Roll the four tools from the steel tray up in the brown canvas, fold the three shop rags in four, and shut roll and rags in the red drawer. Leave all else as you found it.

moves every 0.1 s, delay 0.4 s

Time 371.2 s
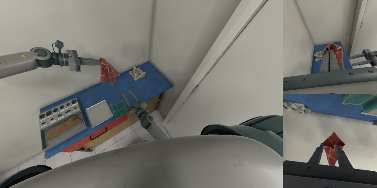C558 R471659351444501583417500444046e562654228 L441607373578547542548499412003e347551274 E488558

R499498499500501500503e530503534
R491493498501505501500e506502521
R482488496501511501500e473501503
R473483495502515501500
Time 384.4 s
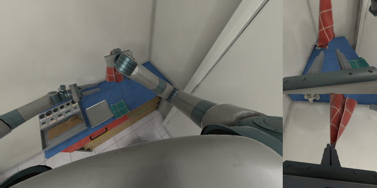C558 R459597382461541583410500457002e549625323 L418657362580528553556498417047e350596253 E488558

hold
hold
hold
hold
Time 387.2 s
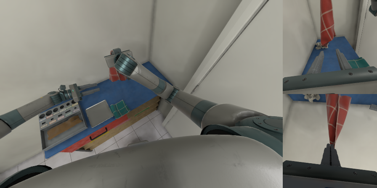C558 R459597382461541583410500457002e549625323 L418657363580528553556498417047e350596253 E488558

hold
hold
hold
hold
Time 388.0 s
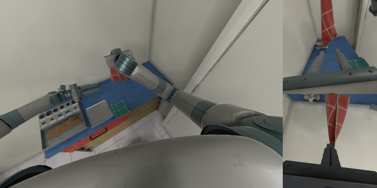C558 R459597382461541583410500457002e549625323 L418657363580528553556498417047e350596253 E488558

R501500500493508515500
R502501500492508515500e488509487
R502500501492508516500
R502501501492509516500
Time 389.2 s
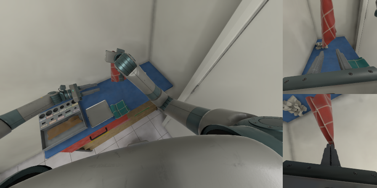C558 R459598383462542582412457481002e539633311 L418657363580528553556498417047e350596254 E488558

R501500500492509515500
R502501501493508515500
R502501500493508515500
R502501500493508515500
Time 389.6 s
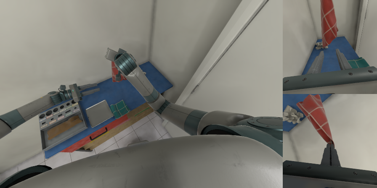C558 R459599384462543582419442493002e534636306 L418657363580528553556498417047e350596254 E488558

R502500500492509516500
R502501500492509516500e489500493
R502501500492509516500e496499499
R502501501492508515500
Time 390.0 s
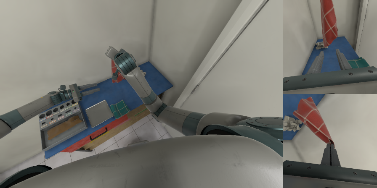C558 R460600384463544582429430505002e529637302 L418657363580528553556498417047e351596254 E488558

R502501501492508515500e500498502
R502501500492508515500e501498503
R502500500492508515500e500499502
R502500500492508515500e501499502
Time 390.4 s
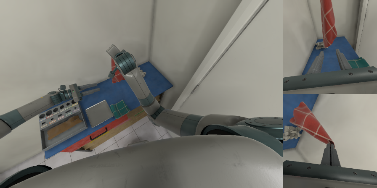C558 R460600384463544581441421516002e525638298 L418657363580528553556498417047e351596254 E488558

R501501500492508516500e501499502
R501501500492509516500e499500500
R502501500492509516500e500500501
R502501500492508515500e501499502
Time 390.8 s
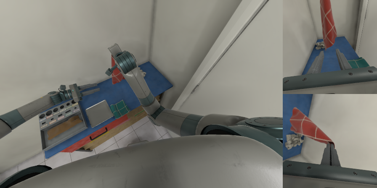C558 R460601385463546581458414529002e526638298 L418657363580528553556498417047e350596254 E488558

R502501501492508515500
R502501501493508514500e494500495
R501500500495506511500
R501499499
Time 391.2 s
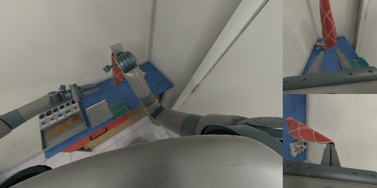C558 R460601385462546580476411540002e525638298 L418657363580528553556498417047e350596254 E488558

hold
hold
hold
hold
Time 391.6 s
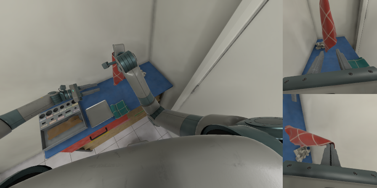C558 R460602386462547580493413548002e524638297 L418657363580528553556498417047e350596254 E488558

hold
hold
hold
hold
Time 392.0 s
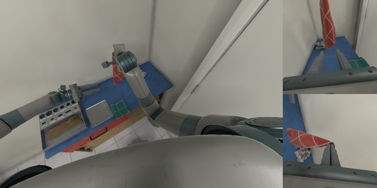C558 R460602386462547580495413549002e524638297 L418657363580528553556498417047e351596254 E488558

hold
hold
hold
hold
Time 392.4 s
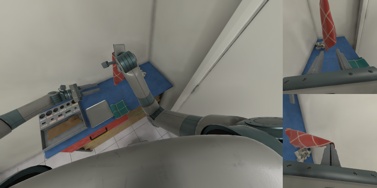C558 R460602386462547580495413549002e524638297 L418657363580528553556498417047e351596254 E488558

hold
hold
hold
hold
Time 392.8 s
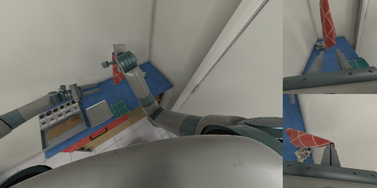C558 R460602386462547580495413549002e524638297 L418657363580528553556498417047e351596254 E488558

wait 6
R500501503496500498500e501491516
R498503506491500496500e501483529
R497504510487500495500e496476535
R497505511486500494500e489474533
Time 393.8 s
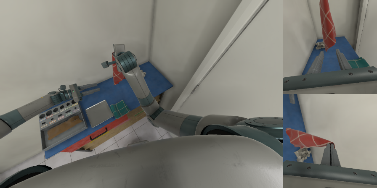C558 R460602386462547580495413549002e524638297 L418657363580528553556498417047e351596254 E488558

R498505512485500493500
R497504511485500493500
R497504510485500493500
R497504510486500493500e489470528
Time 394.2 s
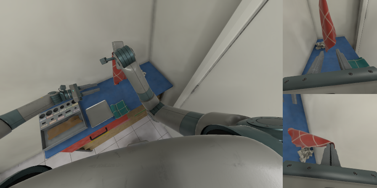C558 R459603388464555575492418556002e524634303 L418657363580528553556498417047e350596254 E488558

R498504510486500493500e496469531
R498504511486500494500e498468532
R498504511486500494500e499466532
R498504510485500494500e499465531
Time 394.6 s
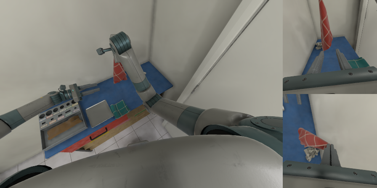C558 R458605392468568566486428568002e519626311 L418657363580528553556498417047e351596253 E488558

R497503510486500493500e497464528
R497503510485500493500e497463527
R497503510486500493500e498461527
R498503510486500494500e500459528
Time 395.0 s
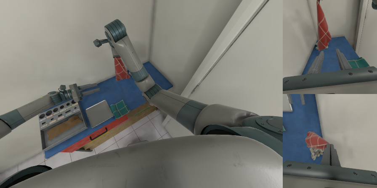C558 R456607395474580554482440578002e518617320 L418657363580528553556498417047e350596253 E488558

R498503510486500494500e500457527
R499502509486500494500e499457524
R500501506490500496500e499467518
R501499503494500498500e499480510
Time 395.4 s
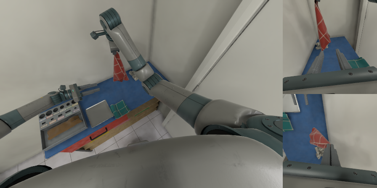C558 R455608399481589541478455586002e517606329 L418657362580528553556498417047e351596253 E488558

hold
hold
R502499499
hold
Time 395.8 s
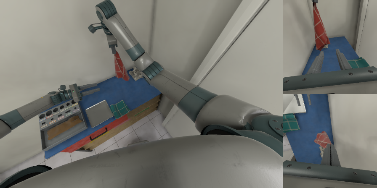C558 R454609402486595529475469592002e517594336 L418657362580528553556498417047e351596253 E488558

hold
hold
hold
hold
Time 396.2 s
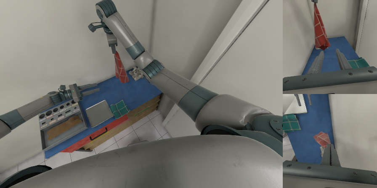C558 R454609402486595528475470592002e518592337 L418657362580528553556498417047e350595253 E488558

hold
hold
hold
hold
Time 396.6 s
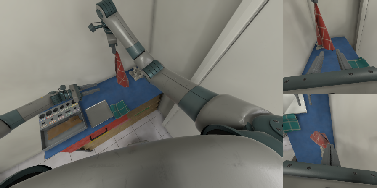C558 R454609402486595528475470592002e518592337 L418657362580528553556498417047e350596253 E488558

hold
hold
hold
hold
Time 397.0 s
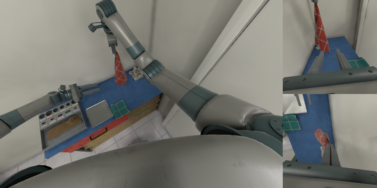C558 R454609402486595528475470592002e518592337 L418657362580528553556498417047e350596253 E488558

hold
hold
hold
hold
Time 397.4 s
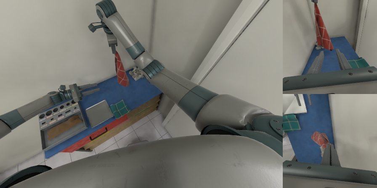C558 R454609402486595528475470592002e518592337 L418657362580528553556498417047e350596253 E488558

hold
hold
hold
hold
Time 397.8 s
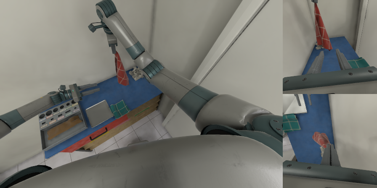C558 R454609402486595528475470592002e518592337 L418657362580528553556498417047e350596253 E488558

hold
hold
hold
hold
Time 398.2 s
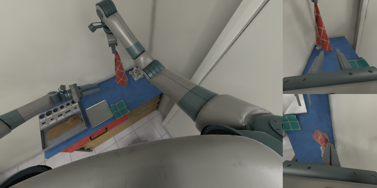C558 R454609402486595528475470592002e518592337 L418657362580528553556498417047e350596253 E488558

hold
hold
hold
hold
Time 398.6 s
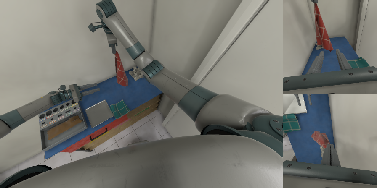C558 R454609402486595528475470592002e518592337 L418657362580528553556498417047e350596253 E488558

hold
hold
hold
hold
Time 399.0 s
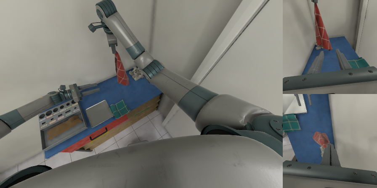C558 R454609402486595528475470592002e518592337 L418657362580528553556498417047e350596253 E488558

hold
L502499501501499500497
L508501506501493500497
L514503513501487500500
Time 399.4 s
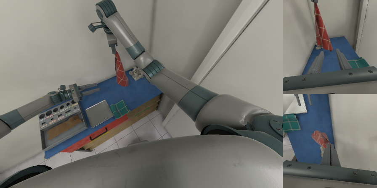C558 R454609402486595528475470592002e518592337 L418657362580528553556498417047e350596253 E488558

L519504518501482499500
L521505519502480499500
L521505520502479499500
L521505520502479499497
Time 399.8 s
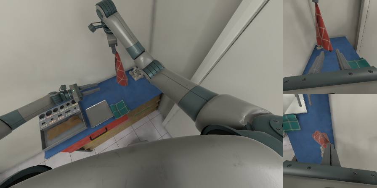C558 R454609402486595528475470592002e518592337 L419657363578527556559499419044e351596253 E488558

L520505520502478499500
L521505520502478499500
L520506519501478499500
L519506519501478499500
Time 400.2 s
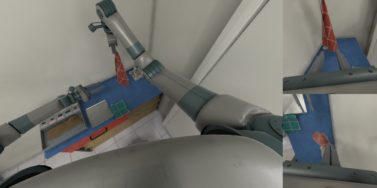C558 R454609402486595528475470592002e518592337 L425659370565526571574499433041e354603250 E488558

L519505519502478499500
L519505518502478499496e565558490
L519505518502478500500
L519506517502478499500
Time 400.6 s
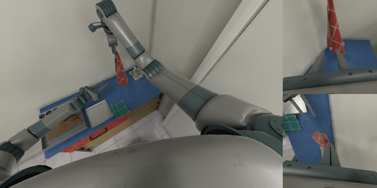C558 R454609402486595528475470592002e517592337 L431661376548524585587499451041e363617246 E488558

L519506517502477499500
L518506516501478499500
L513504511501484500500
hold
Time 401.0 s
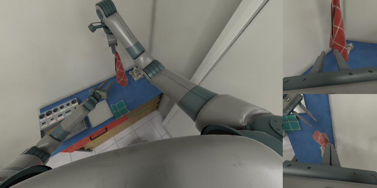C558 R454609402486595528475470592002e517592337 L437663383528522594596499472037e380634243 E488558

hold
L501499500500498500500
hold
hold
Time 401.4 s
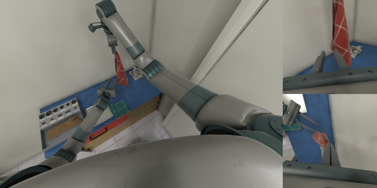C558 R453609402486595528475470592002e517592337 L441665387508521598600499492037e404648242 E488558

hold
hold
hold
hold
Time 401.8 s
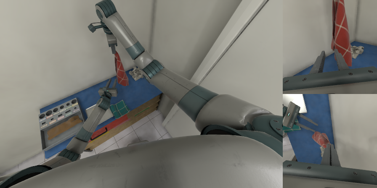C558 R453609402486595528475470592002e517592337 L442665388506521598600499495037e409649242 E488558

hold
hold
hold
hold
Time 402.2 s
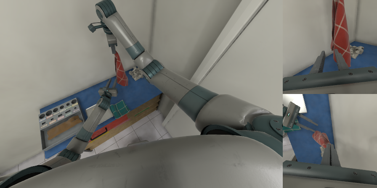C558 R453609402486595528475470592002e517592337 L442665388505521598600498495037e409649242 E488558

hold
hold
hold
hold
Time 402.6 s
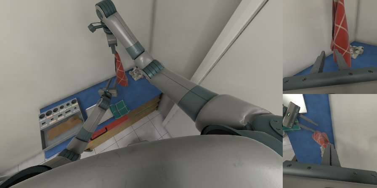C558 R453609402486595528475470592002e517592337 L442665388505521598600498495037e409649242 E488558

hold
hold
hold
hold
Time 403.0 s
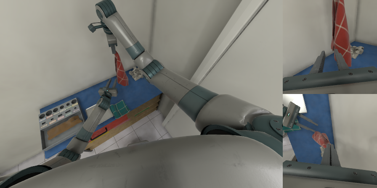C558 R453609402486595528475470592002e517592337 L442665388505521598600498495037e409649242 E488558

hold
hold
hold
hold
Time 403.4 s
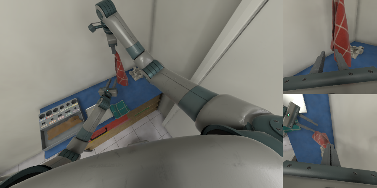C558 R453609402486595528475470592002e517592337 L442665388505521598600498495037e409649242 E488558

hold
hold
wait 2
L501499504500501500497
L500499509500503500500
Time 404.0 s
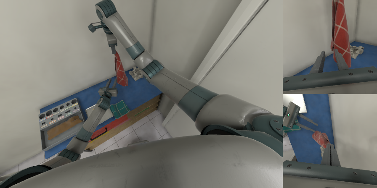C558 R453609402486595528475470592002e517592337 L442665388505521598600498495037e409649242 E488558

L499500513500504500500
L498501514500504500500
L499501515500504500500
L499500515500504500500
L500500513500503500497
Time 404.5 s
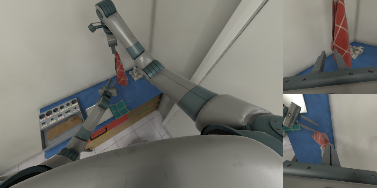C558 R453609402486595528475470592002e517592337 L441665389507521598600498493034e408649243 E488558

L501500512
L502501511500501500500
L503500511
L503501511
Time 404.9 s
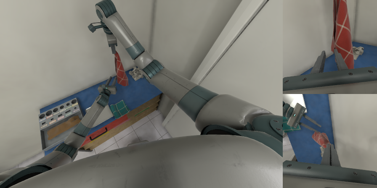C558 R453609402486595528475470592002e517592337 L441665394511520597599498489034e405646248 E488558

L503501510
L503501510
L503501510
hold
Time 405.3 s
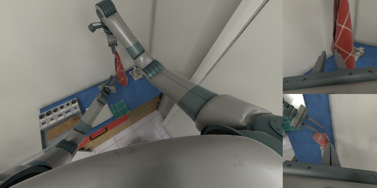C558 R453609402486595528475470592002e517592337 L441666398512521597599498488031e404645252 E488558

L502500504
hold
hold
L501499499
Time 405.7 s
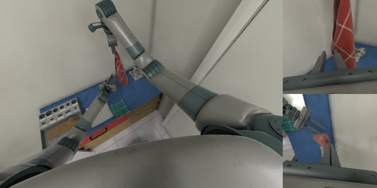C558 R453609402486595528475470592002e517592337 L442667401512521597599498488031e406645255 E488558

hold
hold
hold
hold
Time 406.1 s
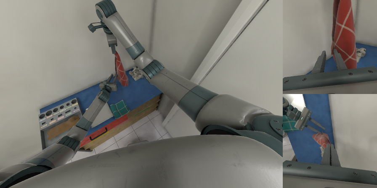C558 R453609402486595528475470592002e517592337 L442667402512521597599498488031e406645256 E488558

hold
L501499502
L501500504500500500497
L501501507
L501501507
L500501508
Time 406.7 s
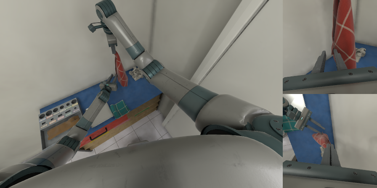C558 R453609402486595528475470592002e517592337 L442667402512521597599498488031e406645256 E488558

L501501507500500500491
L502501505
L505500502500500500491
L507499500
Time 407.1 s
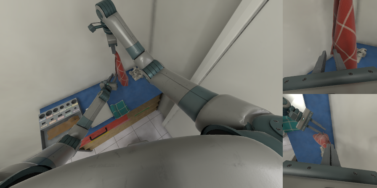C558 R453609402486595528475470592002e517592337 L442667404513521597599498488028e407644258 E488558

L507499499500500500490
L508499499
L507499499
hold
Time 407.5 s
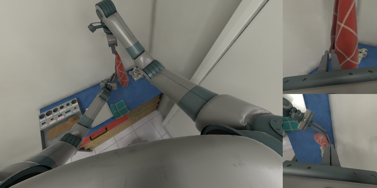C558 R453609402486595528475470592002e517592337 L442668406513521597599498488010e408644259 E488558

hold
hold
hold
hold
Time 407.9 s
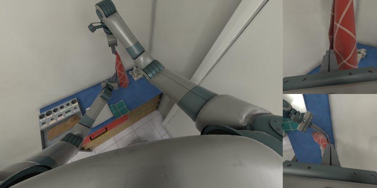C558 R453609402486595528475470592002e517592337 L444668406513521597599498488002e410644260 E488558

hold
hold
hold
hold
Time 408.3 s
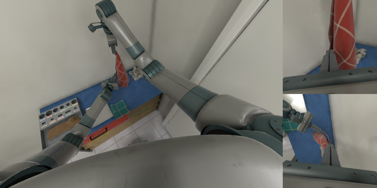C558 R453609402486595528475470592002e517592337 L445668406513521597599498488002e410645260 E488558

hold
hold
hold
hold
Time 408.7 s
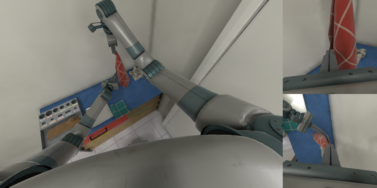C558 R453609402486595528475470592002e517592337 L445668406513521597599498488002e410645260 E488558

hold
hold
hold
hold
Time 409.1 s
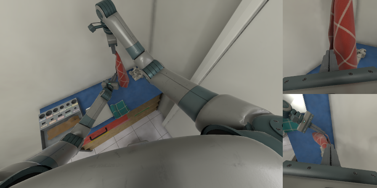C558 R453609402486595528475470592002e517592337 L444668406513521597599498488002e410645260 E488558

hold
hold
hold
hold
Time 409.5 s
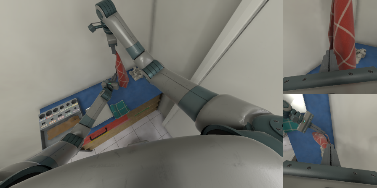C558 R453609402486595528475470592002e517592337 L444668406513521597599498488002e410645260 E488558

hold
hold
hold
R506498492505501502500 L502492498499504506500
